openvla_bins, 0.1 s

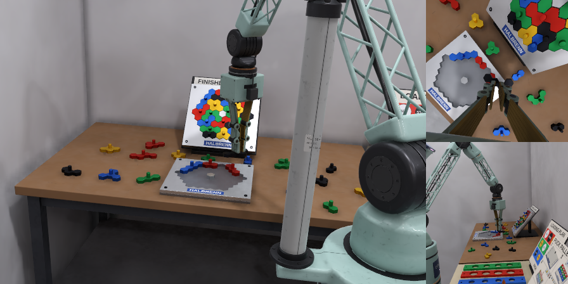R 86 10 1510, -3 94 35, 79 -19 58, 11. Base. Camera 609, 5 -94 -34

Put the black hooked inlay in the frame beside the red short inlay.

113 130 125 128 143 133 0 128 128 128
